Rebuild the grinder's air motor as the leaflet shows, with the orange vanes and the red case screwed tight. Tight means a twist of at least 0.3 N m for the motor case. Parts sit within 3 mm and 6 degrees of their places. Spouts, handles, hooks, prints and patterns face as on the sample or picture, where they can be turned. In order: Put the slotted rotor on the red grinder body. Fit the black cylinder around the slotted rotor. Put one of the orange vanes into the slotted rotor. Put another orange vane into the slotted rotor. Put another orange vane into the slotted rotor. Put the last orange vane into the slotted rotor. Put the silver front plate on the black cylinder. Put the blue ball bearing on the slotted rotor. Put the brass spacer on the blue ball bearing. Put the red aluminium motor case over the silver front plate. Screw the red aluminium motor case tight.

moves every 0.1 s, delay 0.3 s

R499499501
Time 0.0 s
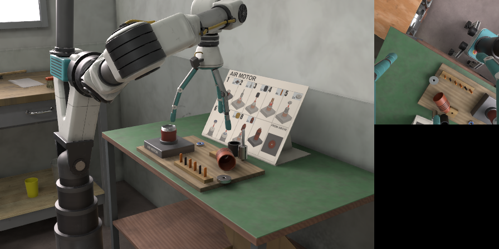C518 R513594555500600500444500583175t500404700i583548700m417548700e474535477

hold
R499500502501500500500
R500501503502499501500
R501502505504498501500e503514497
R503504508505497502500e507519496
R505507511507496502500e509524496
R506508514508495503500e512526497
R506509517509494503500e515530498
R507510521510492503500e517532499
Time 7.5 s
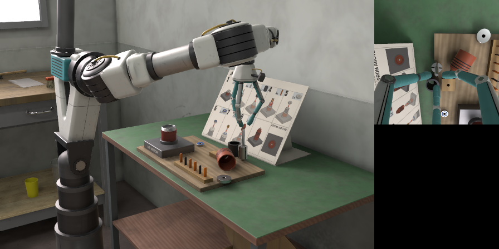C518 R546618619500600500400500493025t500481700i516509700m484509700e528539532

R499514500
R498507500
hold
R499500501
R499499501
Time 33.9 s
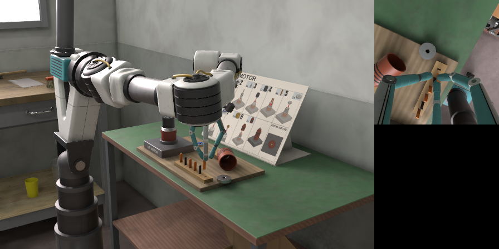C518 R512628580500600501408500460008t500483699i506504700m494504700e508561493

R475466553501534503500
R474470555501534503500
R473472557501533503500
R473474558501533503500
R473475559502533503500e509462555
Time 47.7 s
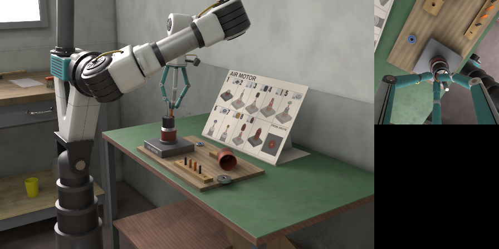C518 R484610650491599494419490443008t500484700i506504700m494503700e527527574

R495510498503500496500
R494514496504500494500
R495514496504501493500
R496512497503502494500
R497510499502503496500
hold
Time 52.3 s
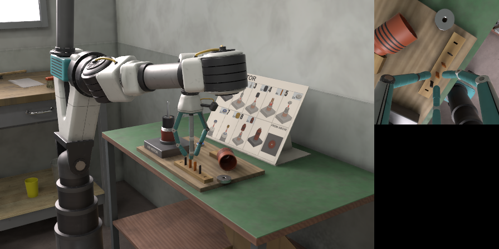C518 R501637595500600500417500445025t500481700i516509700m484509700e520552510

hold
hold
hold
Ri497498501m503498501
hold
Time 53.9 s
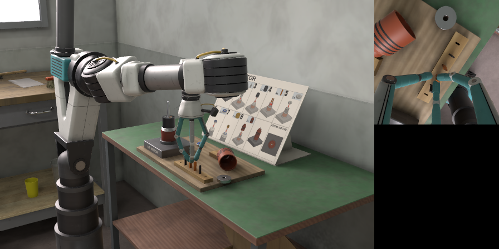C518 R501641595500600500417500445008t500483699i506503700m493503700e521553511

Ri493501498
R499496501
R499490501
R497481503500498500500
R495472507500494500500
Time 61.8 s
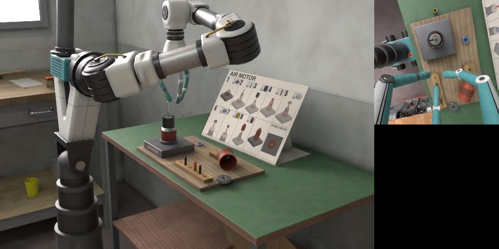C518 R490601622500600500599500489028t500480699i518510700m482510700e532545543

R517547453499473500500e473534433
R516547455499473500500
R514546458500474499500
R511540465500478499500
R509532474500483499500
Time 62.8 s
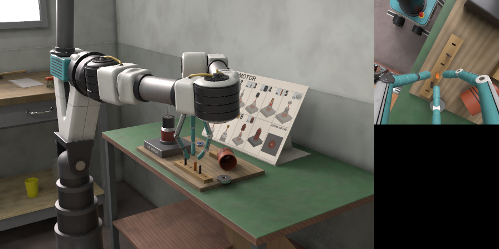C518 R503635588500600500584500554028t500480699i518510700m482510700e515565501

R499504501500501499500t500501500i498499499m503499499
R499509501t500505498i492496497m508496497
R499512501t500502500i498499500m503499500
R499511501t500502500i498499500m502499500
R499507501t500505499i495497499m505497499
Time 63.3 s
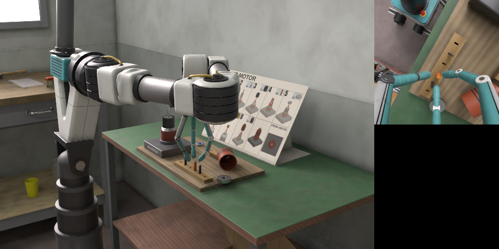C518 R504637588500600500584500555023t500481699i515509699m485509699e515566501

Rt500500501i499499500m501499500
Rt500499501i502501501m498501501
hold
Ri502501501
hold
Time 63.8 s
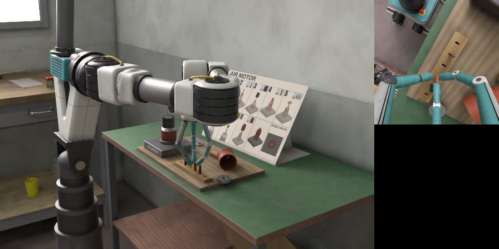C518 R504641588500600500584500555016t500484700i512507699m488507699e515567501

Ri497498501m503498501
hold
Ri497498501
Ri495497500m505497500
Ri495497499m505497499
Ri495497499m505497499
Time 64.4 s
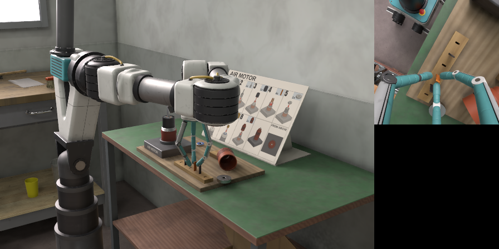C518 R504641588500600500584500555016t500483700i512507701m489506700e515567501

hold
Ri497499499
Ri496499499m503499499
Ri495499498m504499499
Ri494499498m505499498
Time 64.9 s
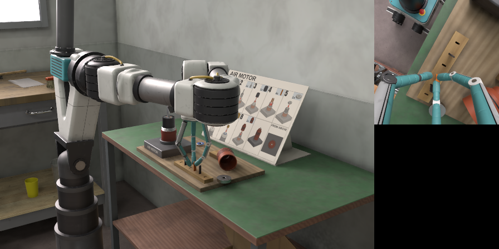C518 R504641588500600500584500555009t500483700i507504700m493503700e515567501

Ri494499498m506500498
Ri493499498m507500498
Rm507500498
R498498500
R498493500
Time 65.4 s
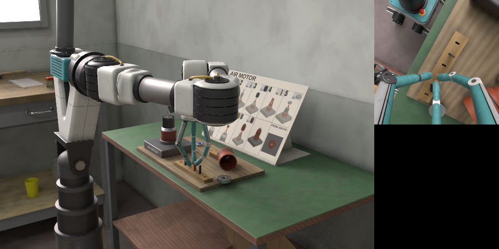C518 R504641588500600500584500555007t500483700i506503700m494503700e515567501

R498487501
R496478506
R492471513501500499500
R486465525e519488526
R480463536501499498500e528483540
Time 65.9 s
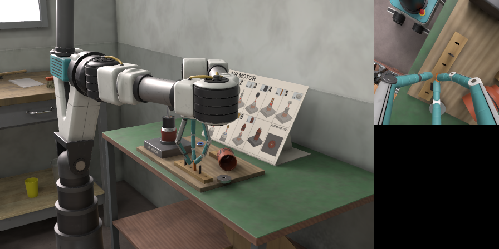C518 R503637589500600500584500555007t500483700i506503700m494503700e516566502

R476461544501499498500e532477555
R474462548501499498500e531476562
R472462550501500498500e527472566
R472463550501499498500
R472464551502499498500
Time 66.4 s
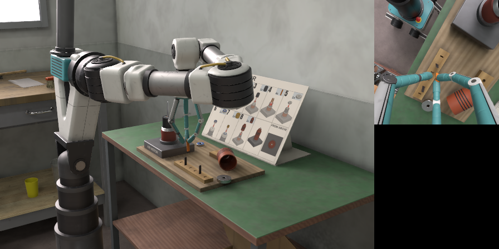C518 R496622603503600502583497555007t500483700i506503700m494503700e528558522

R472465551
R472466551502499498500e503469563
R472466551
R471469551502499498500
R472476549502499498500
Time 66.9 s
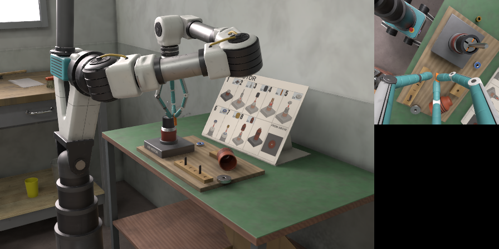C518 R484606625506600503582493556007t500483700i506503700m494503700e534545554

R481497535
R492519519
R500528507501500499500e504514503
R503525502e504513498
R502514501e502507497
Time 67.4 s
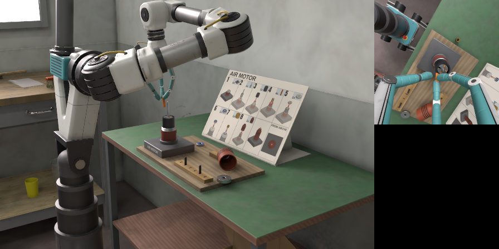C518 R475601643508600505582490557007t500483700i506503700m494503700e531537577

R500506501
hold
hold
hold
R498501501
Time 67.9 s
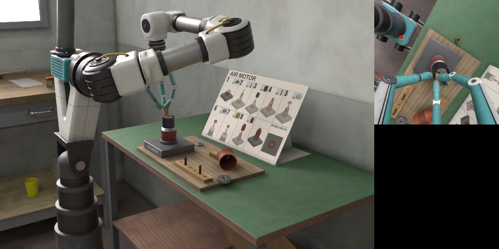C518 R476608644509599506582489557007t500483700i506503700m494503700e531540577

R498502502
hold
hold
hold
R498502501
R498504501
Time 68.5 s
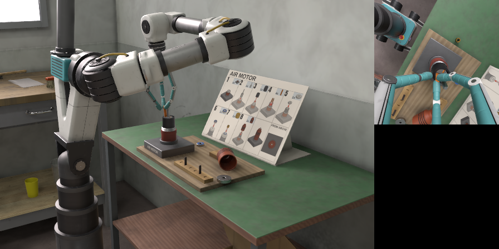C518 R476609644509599506581489557007t500483700i506503700m494503700e531540577

hold
hold
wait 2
R500505501499500502500
R502510502497500504500
R504514503496501506500
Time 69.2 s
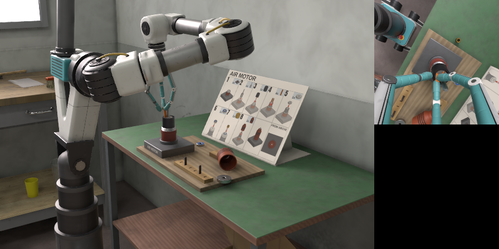C518 R476610644509599506581489557007t500483700i506503700m494503700e532541578

R504514504496501507500
R502513503497501506500
R500510502498501503500
hold
hold
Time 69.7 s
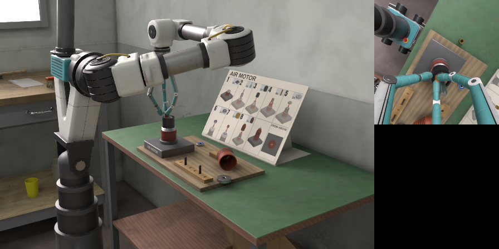C518 R477615645501600501582499557007t500483700i506503700m494503700e533547577

hold
hold
Ri499500500m501500500
Ri499500500m500500501
R498499500500501500500t500499500i501500500m499501500
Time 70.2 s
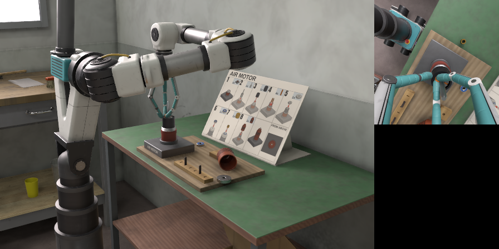C518 R477617645500600500583500556007t500483700i506503700m494503700e533548577

Rt500498500i501501500m499501500
R499496500t500497500i502501499m498502499
R499492500500499500500t500496500i502502500m498502500
R499483501t500492500i511507500m489506500
R498476501t500488500i515509500m485509500
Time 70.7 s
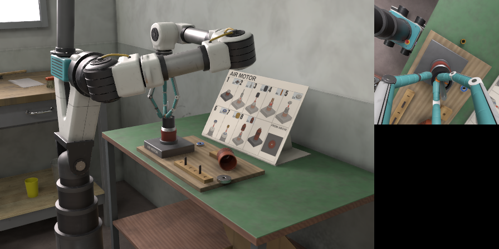C518 R477617645500600500583500555011t500481700i508504700m492504700e533548577

R498468501t500485500i518510500m483510500e497482496
R498463500t500484500i516509500m484509500
R498464500t500491500
R498470500t500497500
R499482500t500502500
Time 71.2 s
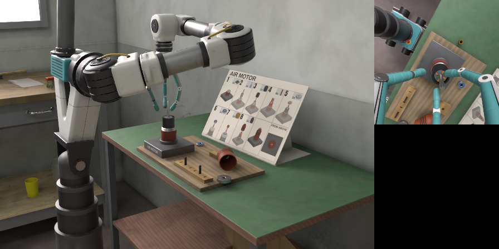C518 R477606645500600500583500556054t500463700i527515700m473516700e532542577

Rt500503500
hold
hold
hold
R505496491
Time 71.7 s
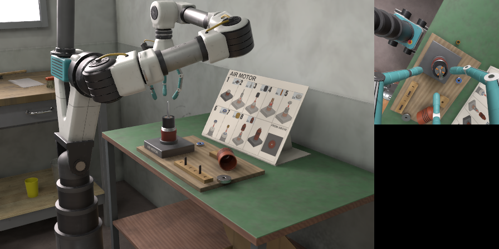C518 R477599645500600500583500556062t500462700i532518700m467518700e531539576

R513494480
R523494466
R529496456e505511438
R533501450e502515430
R534506448e498519428
R534513449e495524428
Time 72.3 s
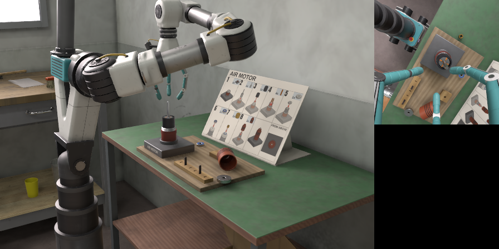C518 R483597638500600500583500556062t500462700i532518700m467518700e532540569

R534518450e489526430
R533524452e484527430
R531527453
R530532455
R529535456
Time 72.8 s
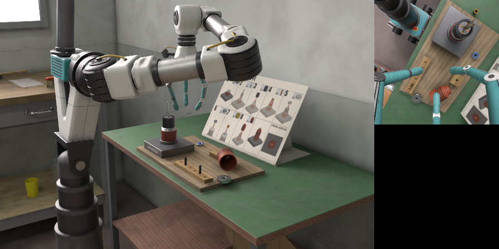C518 R500603614499600500583500556062t500462700i532518700m467518700e531550533

R528538458
R527540459
R526542461500499499500
R525544463
R524544464
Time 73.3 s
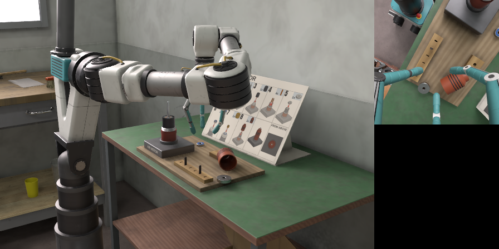C518 R514619595499600500583500556062t500462700i532518700m467518700e520562508

R522543467
R518536472
R514528479
R508517488
hold
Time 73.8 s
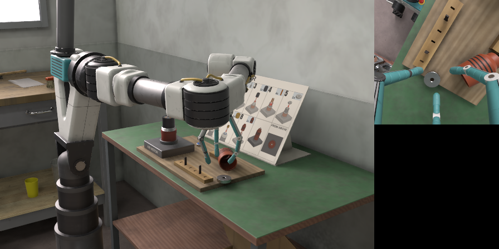C518 R525638580500600500582500557062t500462700i532518700m467518700e508567493

hold
hold
hold
R498507501
R498514501
R498517501
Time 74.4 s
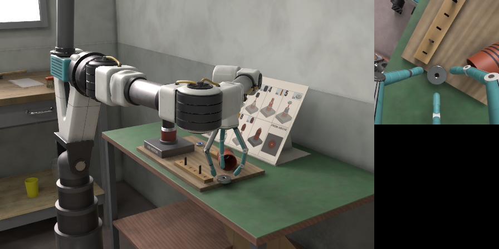C518 R527643577500600500582500557062t500462700i532518700m467518700e506568490

R498514501
R498509501
hold
hold
hold
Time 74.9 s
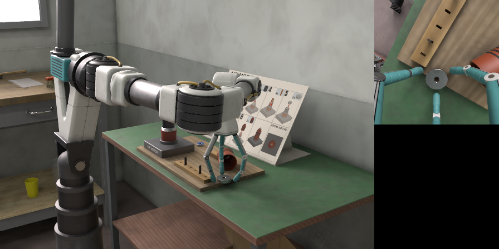C518 R527649577500600500582500557062t500462700i532518700m467518700e506569491

Rt500506500i495497500m505497500
Rt500511500i491495500m510495500
Rt500507498i491495498m508496498
Rt500514497i483490496m516491496
Rt500517495i479488493m521488493
R499498500
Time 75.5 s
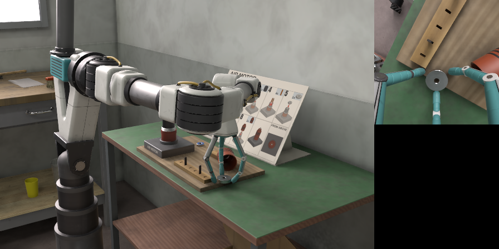C518 R527649577500600500582500557046t500470699i526515699m475515700e506569491

R499495500i480489494m519489494
R499490500
R496482504
R492474510
R487465520
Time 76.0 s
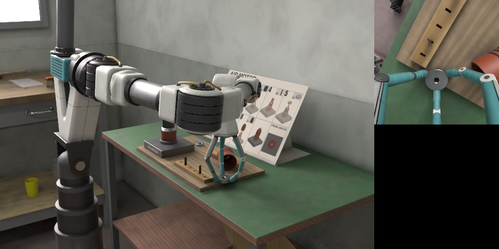C518 R527648577500600500582500557040t500474698i523513698m478513698e506569491

R481458529e520492519
R476454535e526488528
R473453539499500500500
R472455541
R471457543
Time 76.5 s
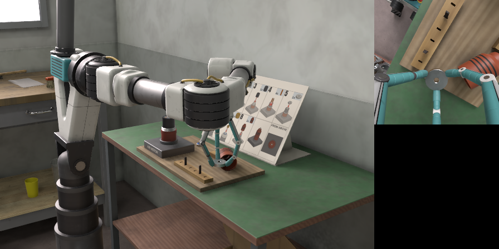C518 R522634585500600501582499557040t500474698i523513698m478513698e512566497

R470459544
R469460545
R468463546
R467465548e521475558
R467468549
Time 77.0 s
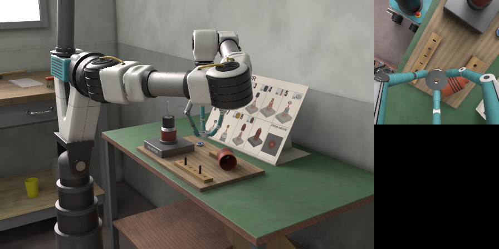C518 R509616603501600500582500557040t500474698i523513698m478513698e526559519

R466469550
R465472551
R465474552e504476563
R465478552i480490494e500477561
R465484551e496479559
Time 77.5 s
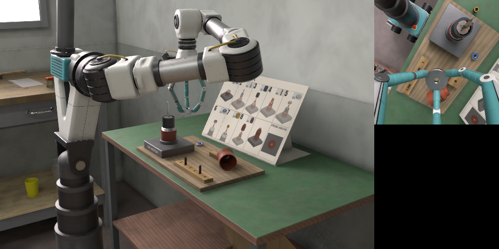C518 R495602624500600499582500557039t500474698i523513698m478513698e534547548

R469493544
R477506533
R486511519
R493509508
hold
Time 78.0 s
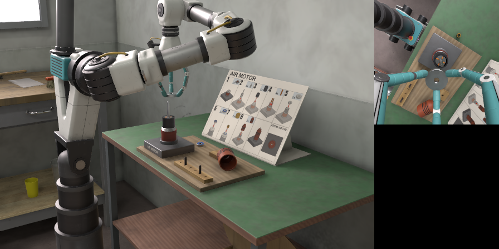C518 R481597644500600499582500557039t500474698i523513698m477513698e532539574

hold
hold
hold
R498503501
R498506502
R498508502
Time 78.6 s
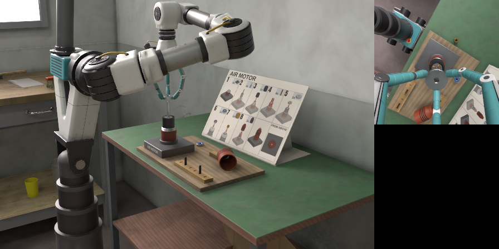C518 R480600646500600500582500557039t500474698i523513698m477513698e532540576

R498508501
R498511500
R498514500
R499521501
R499525501
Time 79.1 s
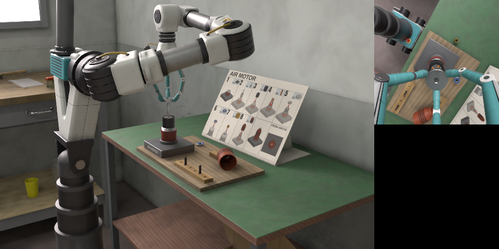C518 R480602647500600500582500557039t500474698i522513698m477513698e532542577

R498526500
R498522500m520490494
R498517500
R499511501
R498506500
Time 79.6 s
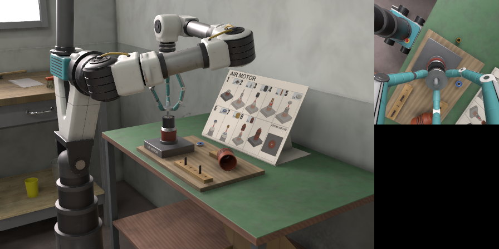C518 R480613647500600500582500557039t500474698i522513698m477513698e533548577

hold
hold
hold
R499499501t500510498i485492496m515492496
Rt500503500i495497499m505497499
